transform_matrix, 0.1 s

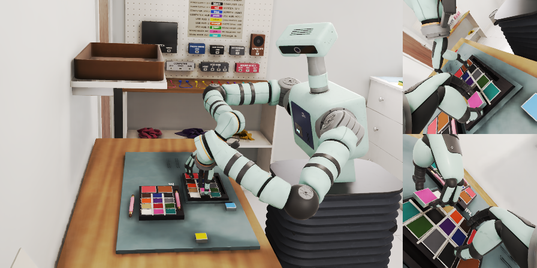R 501 79 51, -1 2 -100, 100 2 -1, 49, tips 13 9 105, 18 68 105, 4 71 105. L 502 185 50, 0 0 -100, 0 100 0, 27, tips 13 -18 104, 18 -57 105, 3 -58 105. Base. Camera 712 1385 626, -15 -94 -31, -99 14 5
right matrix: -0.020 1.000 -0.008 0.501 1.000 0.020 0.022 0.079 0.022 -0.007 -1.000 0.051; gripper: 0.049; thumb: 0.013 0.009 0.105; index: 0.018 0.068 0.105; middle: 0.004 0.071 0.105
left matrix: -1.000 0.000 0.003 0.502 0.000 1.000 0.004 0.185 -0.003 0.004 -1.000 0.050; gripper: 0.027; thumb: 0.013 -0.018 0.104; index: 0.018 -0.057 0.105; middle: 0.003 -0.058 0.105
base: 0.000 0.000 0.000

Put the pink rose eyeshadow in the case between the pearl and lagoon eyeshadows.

right matrix: -0.029 1.000 -0.009 0.499 0.999 0.029 0.021 0.057 0.021 -0.008 -1.000 0.060; gripper: 0.046; index: 0.018 0.069 0.105; middle: 0.004 0.068 0.105
left matrix: -1.000 0.009 -0.001 0.502 0.009 1.000 -0.006 0.183 0.001 -0.006 -1.000 0.048; gripper: 0.012; thumb: 0.013 -0.023 0.104; index: 0.017 -0.053 0.105; middle: 0.003 -0.057 0.105
